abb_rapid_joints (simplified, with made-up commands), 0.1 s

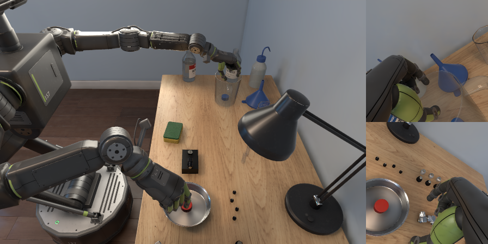R joints 101 66 -94 89 -110 68 -137, 568 -418 161, 0 0 -100, 96 -27 0, 47, tips 15 4 124, 15 89 125, 6 44 74, -10 40 66, -22 39 60. L joints 88 12 -81 27 57 -41 31, 806 208 142, 31 2 -95, -95 -9 -31, 25, tips 15 -19 124, 15 -75 125, 6 -43 74, -10 -40 65, -21 -39 59. Torso joints 299. Camera 614 -733 728, -2 73 -68, 100 2 -1
T_ROB_R: MoveAbsJ [100.8,66.0,-93.6,89.4,-110.3,67.8,-137.2], v10, fine, tool0;
T_ROB_R: g_MoveTo 47.2;
T_ROB_R: Set_thumb [14.9,4.4,124.1];
T_ROB_R: Set_index [15.1,89.4,125.3];
T_ROB_R: Set_middle [6.2,43.8,74.0];
T_ROB_R: Set_ring [-9.8,40.1,66.1];
T_ROB_R: Set_little [-21.6,38.9,59.6];
T_ROB_L: MoveAbsJ [87.9,12.0,-80.5,27.0,56.7,-41.3,30.7], v10, fine, tool0;
T_ROB_L: g_MoveTo 25.5;
T_ROB_L: Set_thumb [14.5,-18.5,124.4];
T_ROB_L: Set_index [15.3,-74.8,125.1];
T_ROB_L: Set_middle [6.3,-43.3,73.6];
T_ROB_L: Set_ring [-9.7,-40.1,65.3];
T_ROB_L: Set_little [-20.9,-38.8,58.6];
Set_torso [299.0];

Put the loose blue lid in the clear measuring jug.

T_ROB_R: MoveAbsJ [101.3,65.9,-94.0,89.4,-110.1,67.8,-137.2], v20, fine, tool0;
T_ROB_R: g_MoveTo 47.3;
T_ROB_R: Set_thumb [15.0,4.1,124.0];
T_ROB_R: Set_index [15.1,89.6,125.3];
T_ROB_R: Set_ring [-9.9,40.2,65.4];
T_ROB_R: Set_little [-21.4,38.9,59.7];
T_ROB_L: MoveAbsJ [92.5,16.1,-81.8,35.3,57.7,-47.5,33.3], v400, fine, tool0;
T_ROB_L: g_MoveTo 44.7;
T_ROB_L: Set_thumb [15.5,-4.5,124.4];
T_ROB_L: Set_index [15.3,-88.8,125.1];
T_ROB_L: Set_middle [6.3,-43.3,73.9];
T_ROB_L: Set_ring [-9.7,-40.1,66.1];
T_ROB_L: Set_little [-20.6,-38.9,58.7];
Set_torso [297.9];
